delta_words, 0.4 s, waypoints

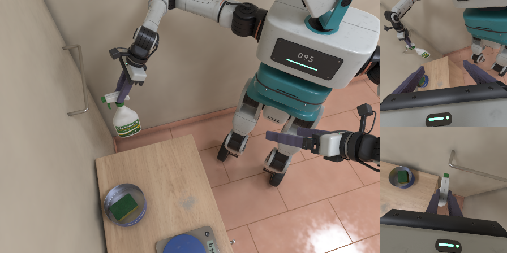R -254 785 605, -47 86 -20, -40 0 92, 24. L 284 665 379, -54 65 54, 84 42 34, 128. Camera 1089, 1 86 52, 100 -1 0

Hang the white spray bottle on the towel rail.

R left 47 up 22 away 77 cw 4 tipleft 1 close 24 L right 1 tipaway 0
